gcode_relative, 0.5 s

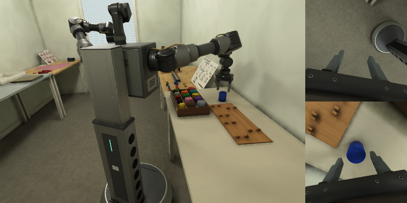R 547 -516 94, 0 0 -100, 30 95 0, 70. L 435 361 293, 0 0 -100, -75 -66 0, 62. Base. Camera -768 -589 571, 81 42 -41, 43 -90 -7

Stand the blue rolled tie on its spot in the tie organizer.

T1 G91 G1 X0.5 Y-0.4 Z-25.1
